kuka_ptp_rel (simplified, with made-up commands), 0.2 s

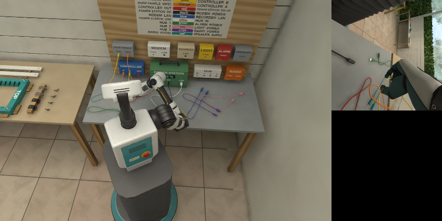R joints 15 28 120 71 -93 -93, 465 -194 963, 61 17 -78, -34 94 -6, 13, tips 15 27 124, 15 66 125, 7 44 74, -10 41 66, -21 39 59. Torso joints 373. Base. Camera -567 90 2168, 54 -26 -80, -42 -91 1

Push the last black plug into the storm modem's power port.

PTP_REL {A1 -0.92, A2 2.44, A3 -2.53, A4 7.61, A5 -5.39, A6 -4.76}
GRIP(12.1)
